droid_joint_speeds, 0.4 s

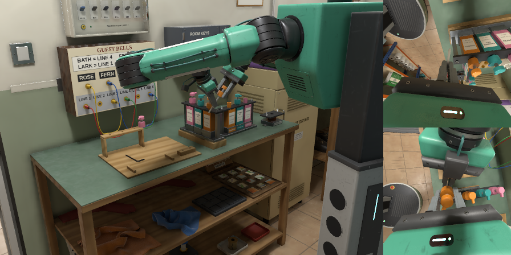R joints 65 7 -77 105 -120 71 -21, 462 201 261, 9 56 -82, 90 30 31, 31. L joints 57 68 -71 125 -96 63 142, 466 233 219, 11 -43 -89, 99 1 12, 5. Torso joints 751. Base. Camera -809 821 594, 88 -33 -32, -36 -93 -2

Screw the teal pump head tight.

[0.00, 0.00, 0.00, 0.00, 0.00, 0.00, 0.00, 0.81, 0.00, 0.00, 0.00, 0.00, 0.00, 0.00, 0.00, 0.73, 0.000, 0.000, 0.000, 0.000]
